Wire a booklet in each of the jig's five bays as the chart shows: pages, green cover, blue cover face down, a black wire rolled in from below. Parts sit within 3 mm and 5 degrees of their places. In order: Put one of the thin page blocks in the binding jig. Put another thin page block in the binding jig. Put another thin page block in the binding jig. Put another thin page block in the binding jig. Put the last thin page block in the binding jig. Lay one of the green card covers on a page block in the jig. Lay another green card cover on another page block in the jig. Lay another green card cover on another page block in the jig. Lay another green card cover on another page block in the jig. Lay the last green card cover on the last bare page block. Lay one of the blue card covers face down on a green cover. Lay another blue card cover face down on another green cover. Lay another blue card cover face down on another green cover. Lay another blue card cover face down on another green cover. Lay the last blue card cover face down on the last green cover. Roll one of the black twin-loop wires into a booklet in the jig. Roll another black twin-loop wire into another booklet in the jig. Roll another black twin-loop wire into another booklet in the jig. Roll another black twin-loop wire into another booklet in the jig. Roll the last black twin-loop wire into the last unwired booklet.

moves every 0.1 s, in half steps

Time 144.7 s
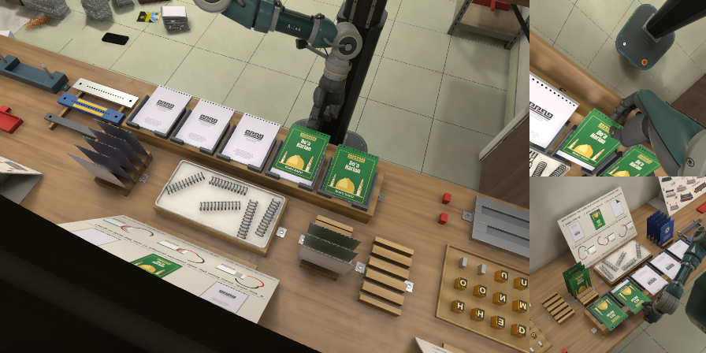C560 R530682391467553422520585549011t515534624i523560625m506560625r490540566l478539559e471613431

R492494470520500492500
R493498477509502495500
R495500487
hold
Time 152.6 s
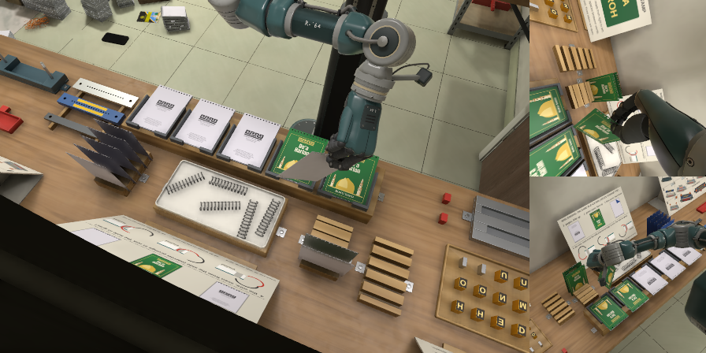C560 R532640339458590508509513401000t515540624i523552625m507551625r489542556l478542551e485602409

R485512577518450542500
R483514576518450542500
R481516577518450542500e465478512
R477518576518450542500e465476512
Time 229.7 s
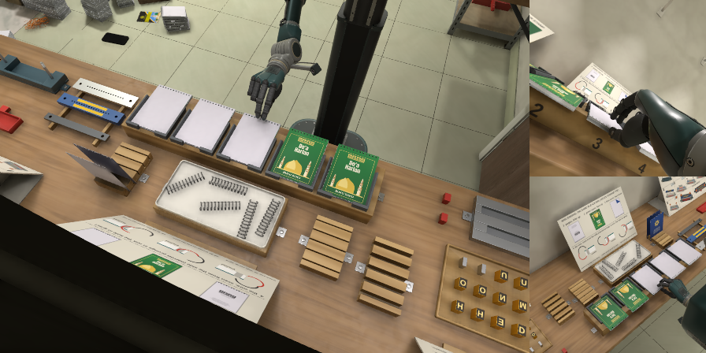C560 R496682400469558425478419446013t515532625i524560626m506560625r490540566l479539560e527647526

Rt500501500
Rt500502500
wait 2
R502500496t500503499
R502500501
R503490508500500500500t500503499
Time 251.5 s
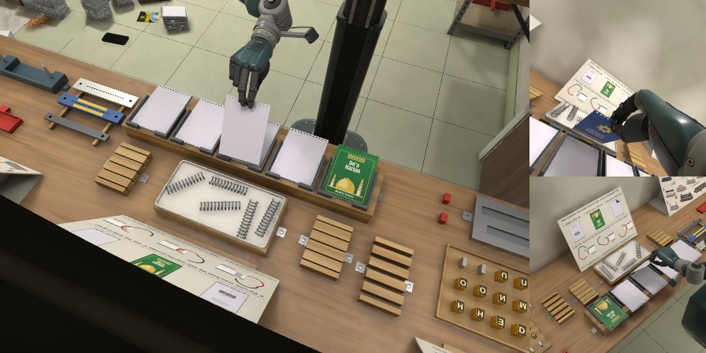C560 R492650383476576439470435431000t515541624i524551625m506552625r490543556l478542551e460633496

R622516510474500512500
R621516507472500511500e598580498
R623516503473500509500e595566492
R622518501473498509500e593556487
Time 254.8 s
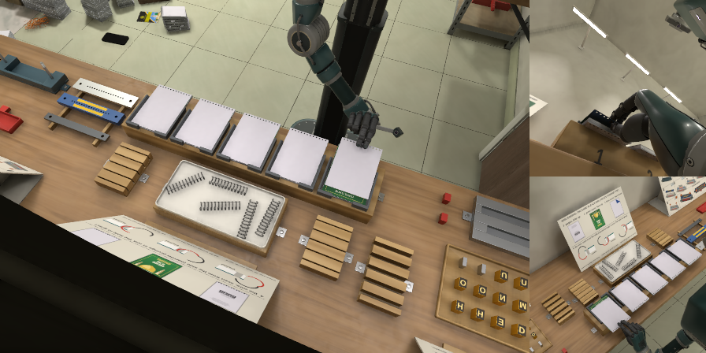C560 R561685377461491408498401511000t515542624i525552626m507553626r490543556l478542551e530664458

R500510500t500502499i499498499m500498499
R501502498t500499500i500500499m500500499
Rt500498500i500501499m500501499
Rt500497500i500501500m500502500
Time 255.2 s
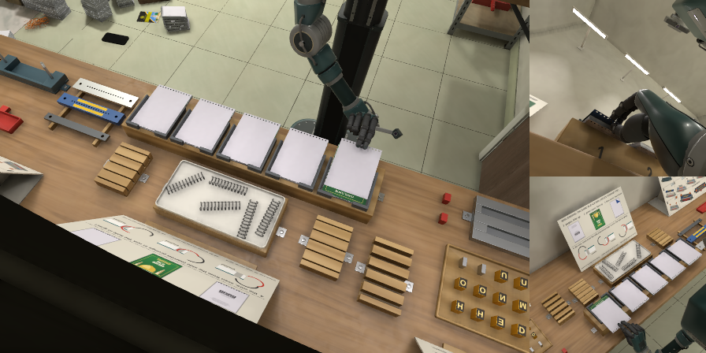C560 R561686377461490408498401511000t515541624i525553626m507554625r490543556l478542551e531663457

Rt500496500i500502500m500502500
Rt500492501i500507500m500506500r500499501l500499501
Rt500491501i500506500m500505500r500499502l500500503
Rt500490501r500498506l500499504
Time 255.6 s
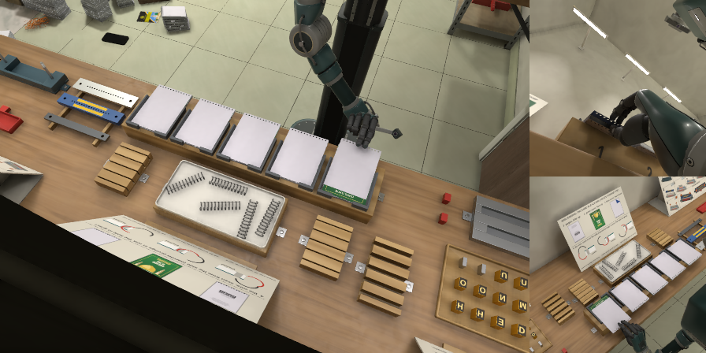C560 R561686377461491408498401511006t515537624i524557625m507558625r490542556l478542551e531663458

Rt500498500m499501500r500499504l501498506
Rt500502500i499500500r500497504
R505500507r500498503l500499502
R507500514r500499503l500500502
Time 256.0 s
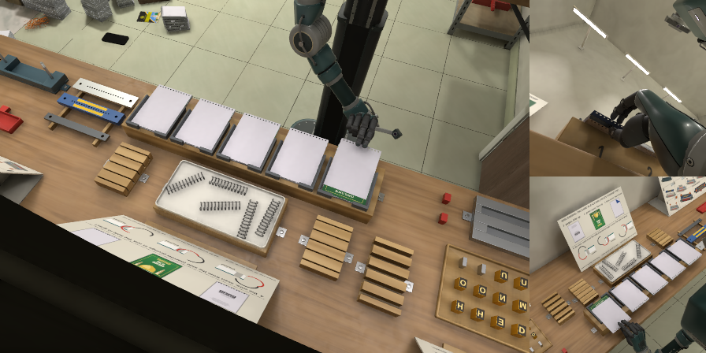C560 R561687377461491409498401511013t515533624i524560626m506560625r490540562l478540557e531663458

R511498523505500498500r500500502
R509496527515500496500
R505490518533500491500r500501502
R498484504549498486500
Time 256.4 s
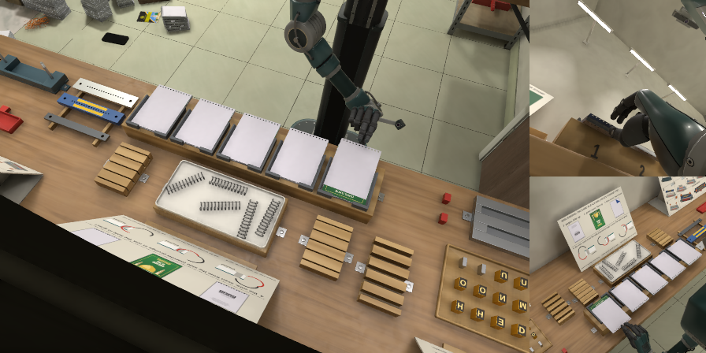C560 R563686381461500408496400502011t515534624i523560626m506560625r490539564l478540559e526665466

R496480494558496481500l501499501
R496478489560496482500
R495482482552496485500
R492488476539498488500
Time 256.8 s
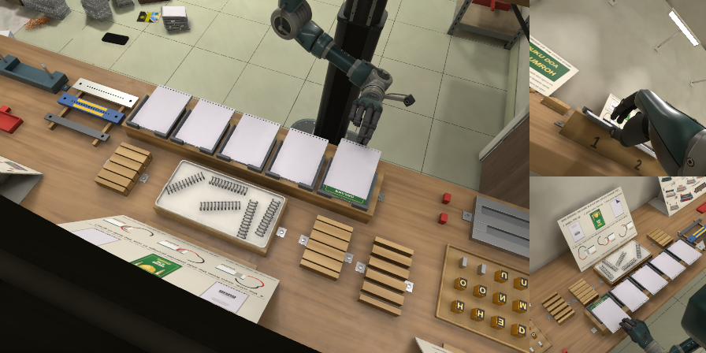C560 R562684380465543417483410461011t515534624i523560626m506560625r490540566l479539560e518665479

R490494471527498491500
R490498471516500494500
R492498479
R496498489
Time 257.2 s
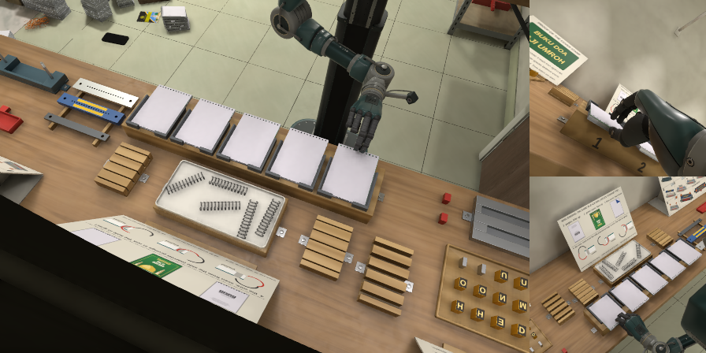C560 R560683374469559426478419445012t515533625i523560626m506560625r490540566l479539560e518665479

R498500495
hold
R500502496500500500500
Rt501503500
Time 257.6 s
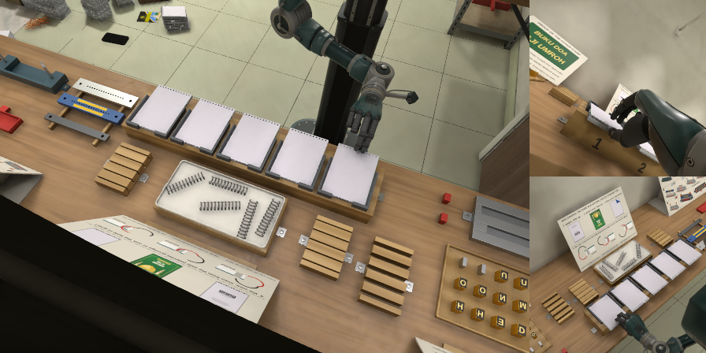C560 R560683374469559426478420445013t515532625i523560626m506560625r490540566l479539560e518665479

hold
Rt501503499
R499500497t501503499
R502500501t501504499
R505494509
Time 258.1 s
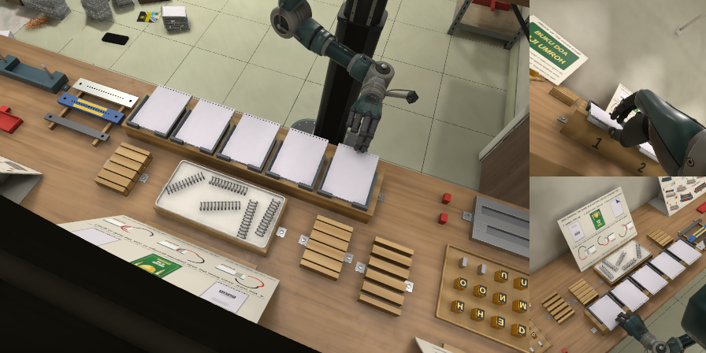C560 R560683375469560426478420445012t515533624i523560626m506560625r490540566l479539560e518665479

R506482516
R507462519t500501500
R507446517t500499500
R507442512t500498500
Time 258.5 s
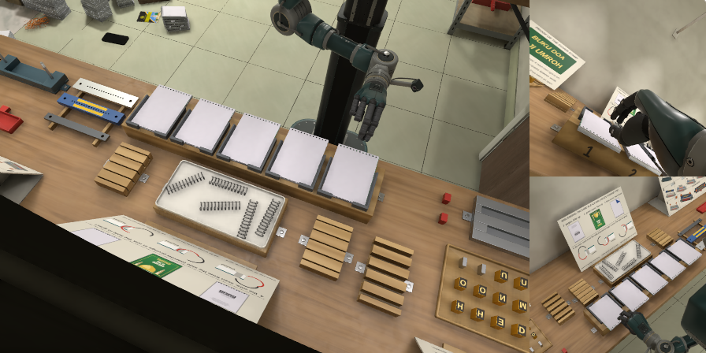C560 R561676378469559426478419445010t515536624i523560626m506560625r490540566l479539560e518665482

R504446506
R503460504
R502476501
R502490501
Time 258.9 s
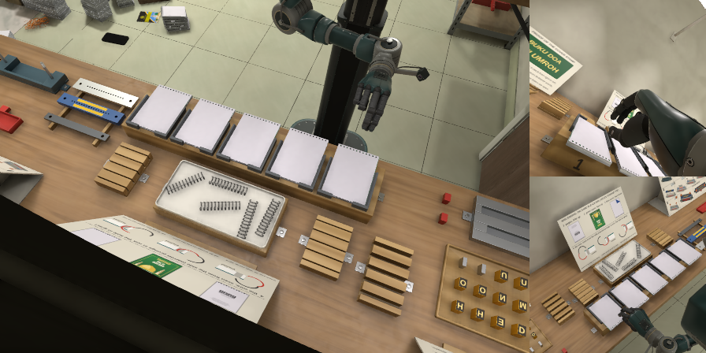C560 R561666379469559425478419445011t515534624i523560626m506560625r490540566l479539560e519665484

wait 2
Rt499498501i500502501m500499500
Rt499489503i500513503m499493494
Rt499473503i498530502m499482476
Rt500462499i495538498m500483459
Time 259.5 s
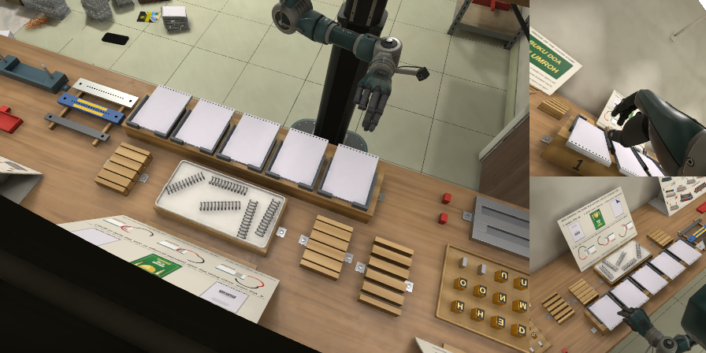C560 R561666379469559425478419445025t514523627i523574629m505551617r490540566l479539560e519665484

Rt501465496i492532495m501493460
Rm501500476
hold
Rm500500496
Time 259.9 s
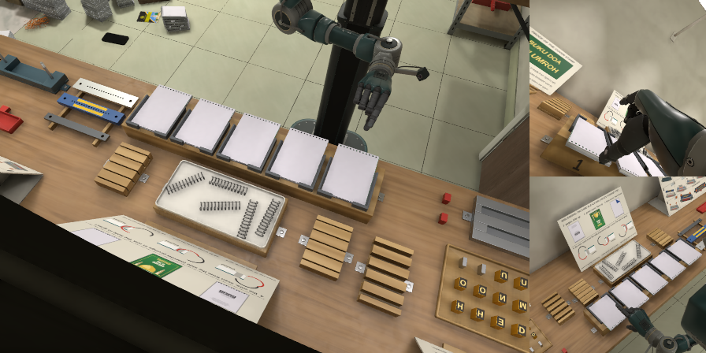C560 R561666379469559425478419445070t515489623i516605624m506543577r490540566l479539560e519665484

Rm500501497
R498494499502500501500t500510501i500495501
R487482498504498502500t500515501i500489501
R465470494513494502500t500515498i500489501e470498503
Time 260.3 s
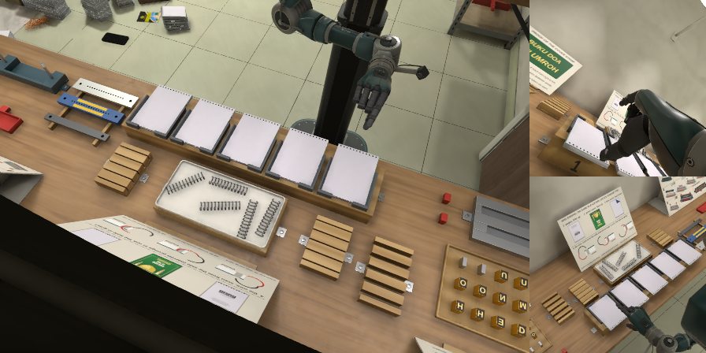C560 R561665379469560426479420444065t515493624i515602625m506544574r490540566l479539560e518664484

R434462490524488505500t500511493i500488496e447496504
R406466484532484507500t500511487i500487488e424490501
R390480479534480507500t500510485i500486483e401482490
R385494476535478506500t501511489i501489487e380470478
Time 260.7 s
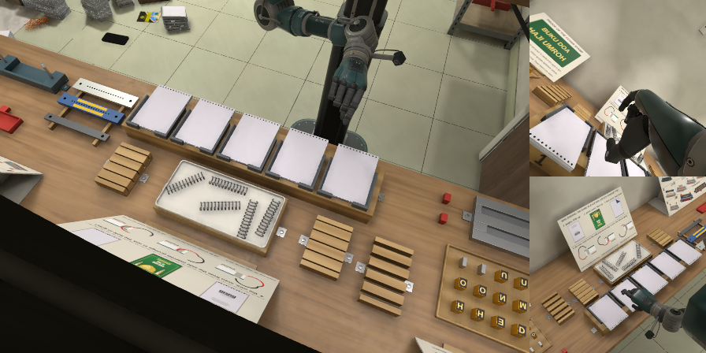C560 R541659376474574437489433426035t516513612i516581614m506544574r490540566l479539560e502662484

R383504475535478506500t501513494i501490494e367454472
R386512474533478505500t501506499i500499500e361436471
R387516472532478502500t500502499i500497499m500500498r500500498l500501498e364418475
R387520472533478500500t500498499i501497499m500499500r500500501l500501500e374406482
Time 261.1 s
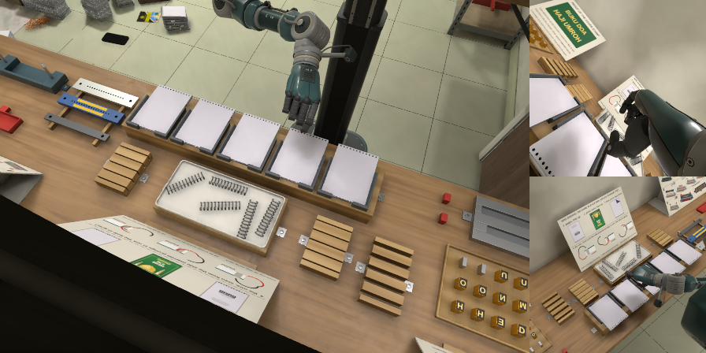C560 R519660371480585451503451413022t517522607i516574609m506544574r490540566l479539560e473649478

R387524472531478499500t500501499i501494499m500500501r500500501e387398486
R387526472529478499500m500500501r500500501l500500501
R388528471530478497500t501504500
R390530470529476494500t500501500i500498500m500500499r500500499l500499499
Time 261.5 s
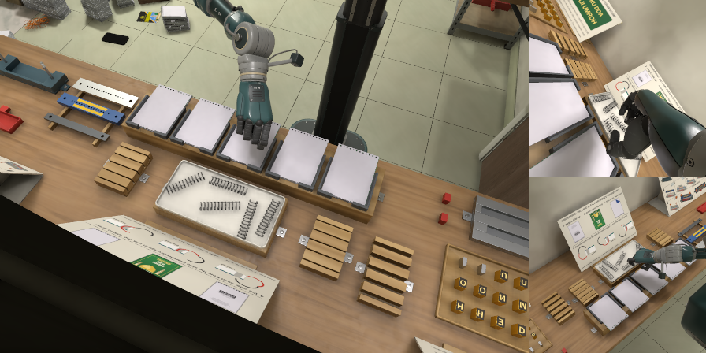C560 R490666365487595472520474405018t517523606i517569607m506544574r490540566l479540560e452628474

R391534468528476493500i500499500m501500500l500499500
R390536465527478495500i500499500m501500500
R393540464525478494500t500502500i500498500m500500498r500500498l500500498
R401544461523480493500i500501500m499500500r500500501l501500500
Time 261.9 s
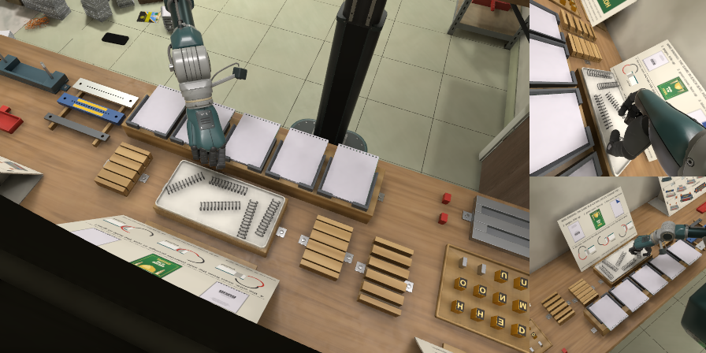C560 R468673358493599487533490406017t517524606i517568607m507544574r490540566l478539560e446616464

R413550459519482493500r500500501
R435546464513486495500l500500501
R460534477508492497500m500500501
R481520489
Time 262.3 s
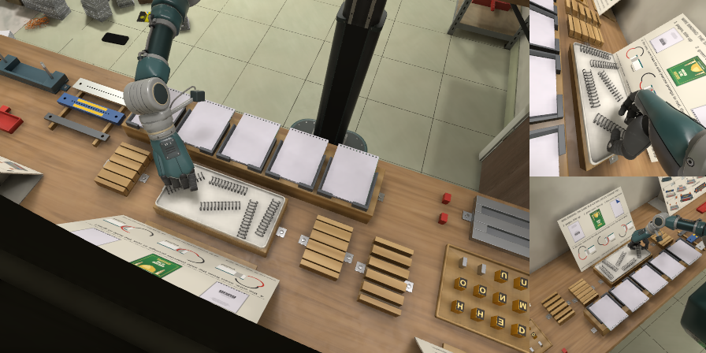C560 R451683350499600499543500410015t517526606i517569608m506543574r490540566l479539559e451619450

hold
hold
R504500502
hold
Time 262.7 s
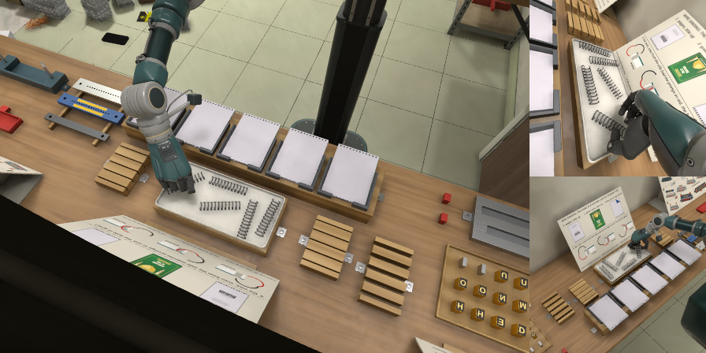C560 R449685350499600500544500410015t517526606i517569608m506543574r490540566l478539559e452620449

R502502501502498501500
R499506502505498503500
R496512500507500503500
R496518500507500503500
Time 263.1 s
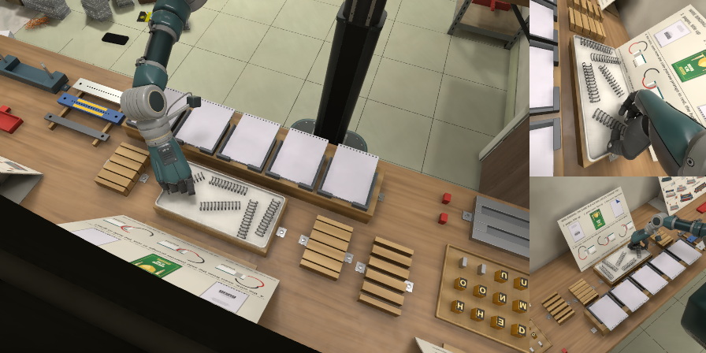C560 R448687350498600503544504410015t517526606i517569608m506543574r490540566l478539559e453620446

R497520501507500503500
R501516503
R501508503
hold
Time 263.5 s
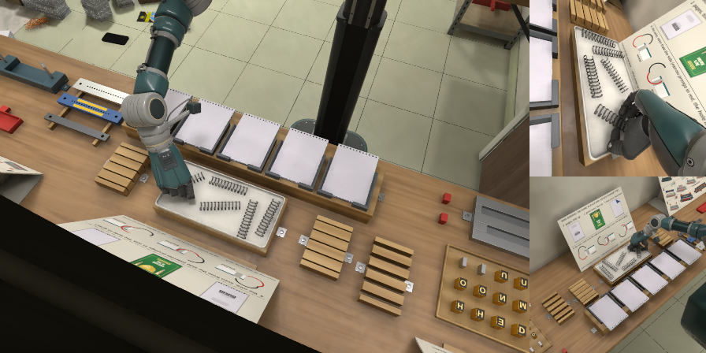C560 R448690350497600507544507411015t517526606i517569608m506543574r490540566l478539559e454621444

hold
Rt501502500i500497500
Rt501505500i501495500
hold
Ri500495500
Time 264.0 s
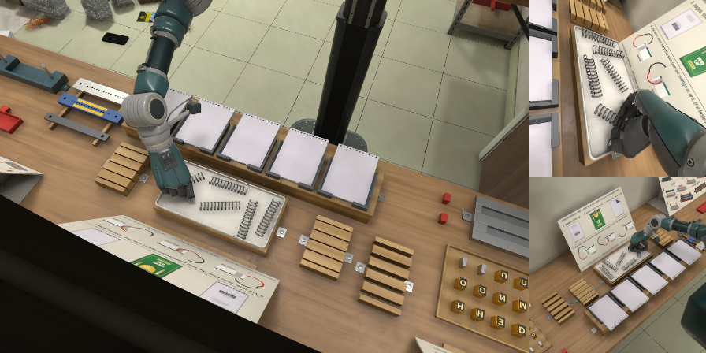C560 R448690350497600506544507411010t518530606i518565608m506543574r490540566l478539559e454621444

Ri500495500
Rt500499500i499500500
Rt500499499i501499499m500500499r500500499l501500499
Ri500499499m500500497r500500497l501501498
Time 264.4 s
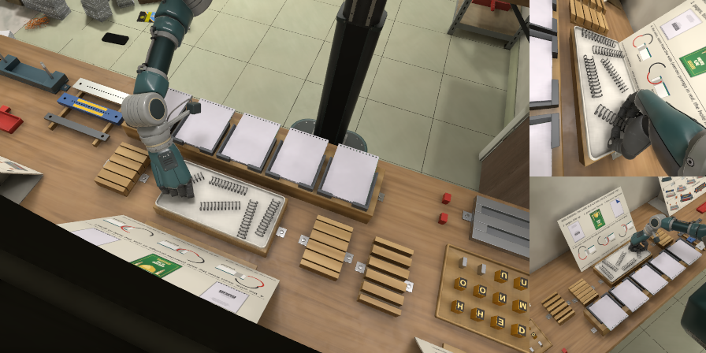C560 R448690350497600506544507411009t518529606i518563608m506543574r490540566l479539559e454621444

Rt500502499i501497499l501500497
Rm500500497r500500497
Rm500500497r500501498l500500498
Ri500497500r500501498
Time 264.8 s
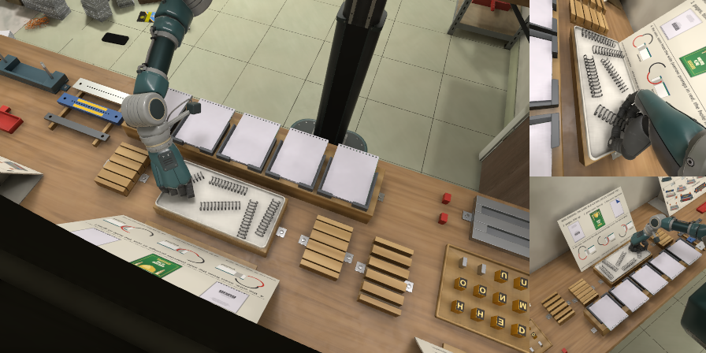C560 R448690350497600506544507411008t518530606i518562607m506543571r490540563l479539557e454621444

Rm500500498l500501499
Ri500497499
hold
R504496502
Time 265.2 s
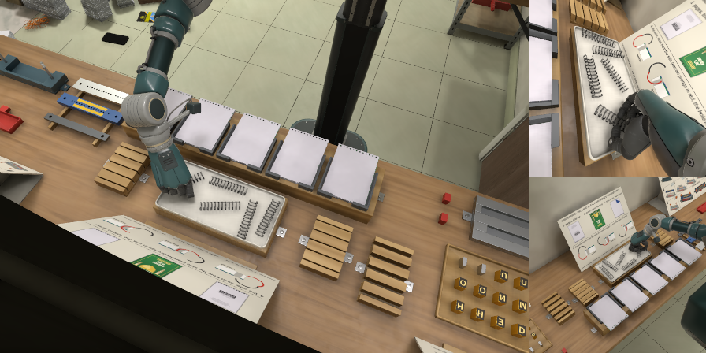C560 R448690350497600506544507411007t518531606i518562608m506543568r490541561l479540555e454621444

hold
hold
R504498502
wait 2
R503490504
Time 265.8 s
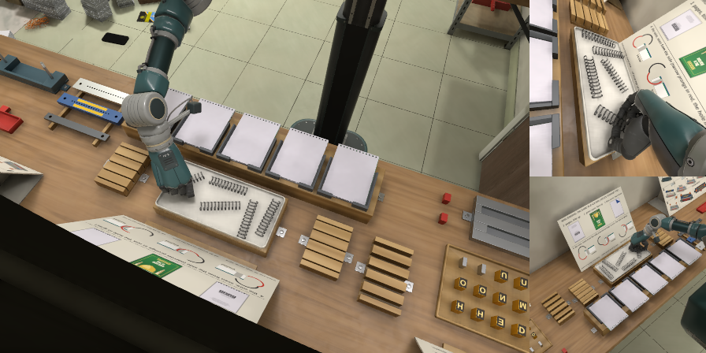C560 R448690350497600506544507411007t518531606i518562608m506543568r490541561l479540555e454621444

R503478508500496500500
R502460523499484502500
R502448543500468500500
R502452561501446498500
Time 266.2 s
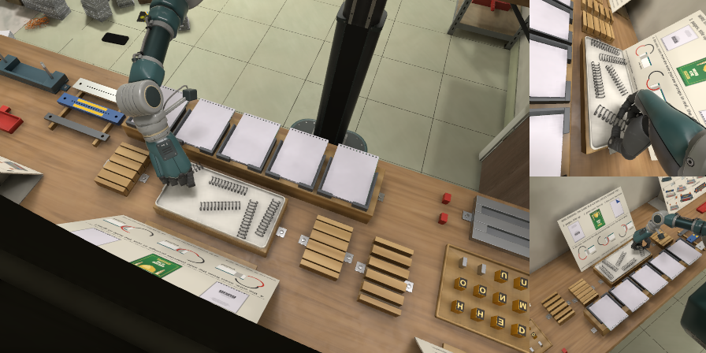C560 R448684353496600506552507415007t518531606i518562608m506543568r490541561l479540555e451618449

R501464572501430498500
R500476578501422498500
R501484580501420498500
R503488581501420498500
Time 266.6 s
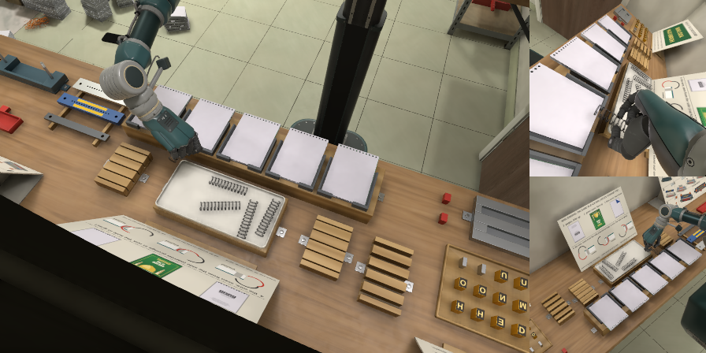C560 R447677368493600503587507451007t518531606i518562608m506543568r490541561l479540555e448615454

R503492581501420498500
R503496581501420498500
R501498580503420499500e491484514
R501500580503420499500
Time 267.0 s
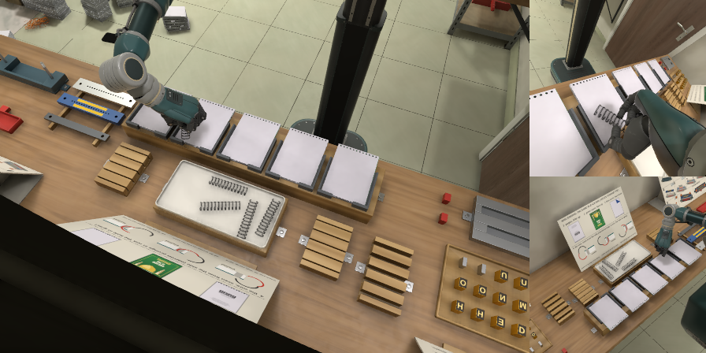C560 R448676385493600498599507508007t518531606i518562608m506543568r490541561l479540555e446612458

R501500580503420499500
R503504581503420499500
R504508580501420498500
R504512575501424498500
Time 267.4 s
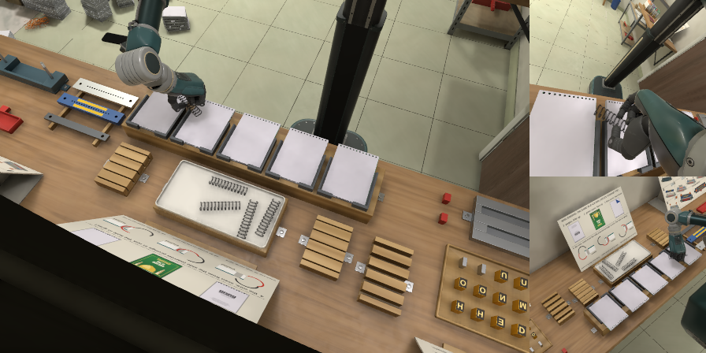C560 R448677404495600494572507568007t518531606i518562608m506543568r490541561l479540555e444610464

R505514569502430501500
R506514552502450501500
R507512532503470499500
R504506515501486498500
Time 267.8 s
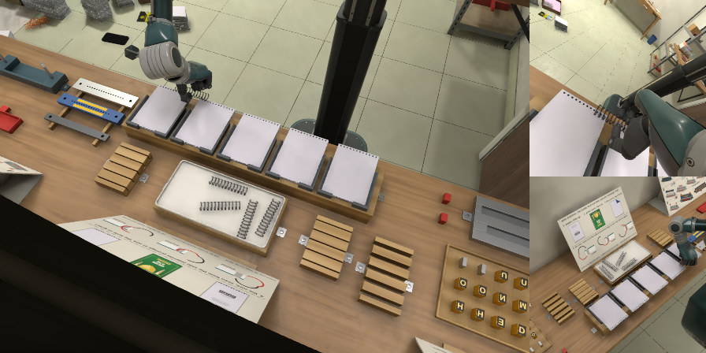C560 R448680416497600493541507591007t518531606i518562608m506543568r490541561l479540555e443608470

R504502506500496500500
hold
hold
R504502500
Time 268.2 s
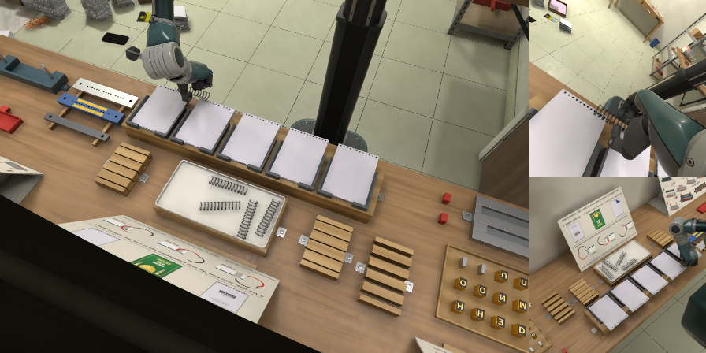C560 R449681416497600493539507592007t518531606i518562608m506543568r490541561l479540555e442608471

R504508500
R504516500500502500500
R506518501
R505514503
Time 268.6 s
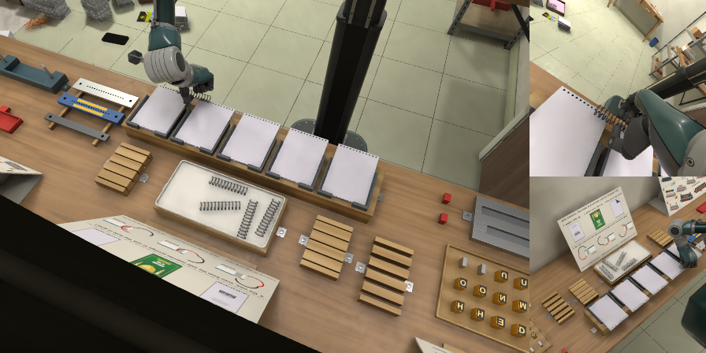C560 R449683416498600494540507591007t518531606i518562608m506543568r490541561l479540555e443609470

R504508502
R502504501i500499500
Rt500499500i500501500
Rt500498500
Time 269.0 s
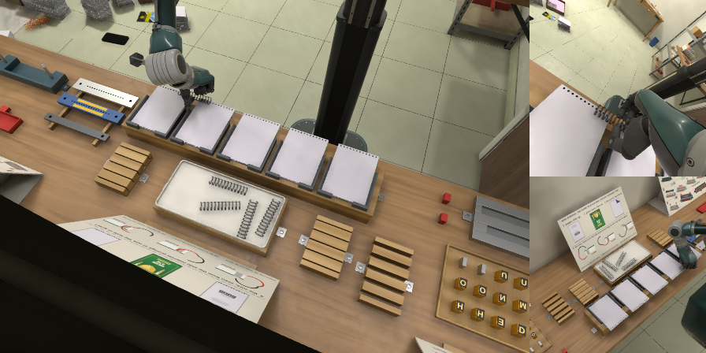C560 R449685416498600494540507591008t518531606i518562608m506543568r490541561l479540555e443610470

Rt500497500i500502499
Rt500497501i500503500
Rt499496500i499506500m500500501r500500501l500500501
Rt499498500m500500503r500500502l500500502
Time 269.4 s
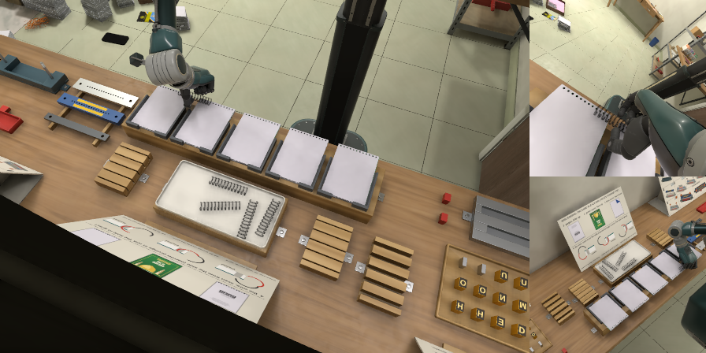C560 R449685416498600494540507591012t518527606i518565608m506543568r490541561l479540555e443610470

Rm500500504r500499503
Rm500500504r500500502l500500502
R502498501m500500503r500500502l500500502
R502490501r500500502
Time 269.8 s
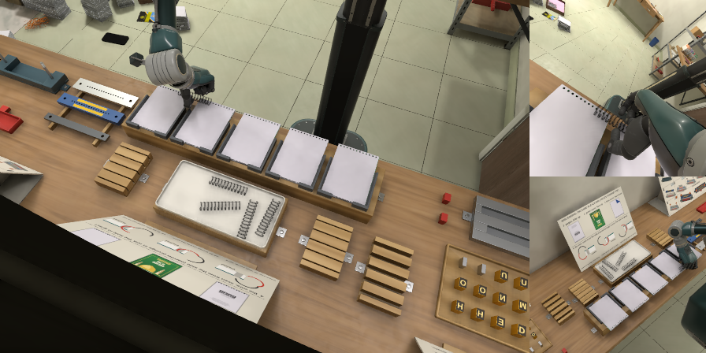C560 R449685416498600494540507591016t517526606i517569608m506543573r490540564l478540558e443610470

R504482502497500501500
R505474507487500505500l500499501
R508470515475500510500t500502500i500498500
R509474527456500517500i500497499m500500499r500500499l501500500
